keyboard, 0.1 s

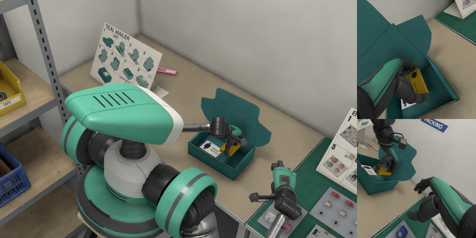R 353 1104 825, 8 85 52, 14 -52 84, 59, tips 15 10 124, 24 84 125, 7 84 125, -10 40 66, -22 39 60. L 230 1172 1035, 1 100 1, -64 1 -77, 73, tips 15 -5 124, 20 -93 125, 4 -93 125, -12 -93 122, -27 -89 109. Base. Camera 1269, 0 70 72, 100 0 0

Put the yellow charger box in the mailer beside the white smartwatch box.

L> f15 x15
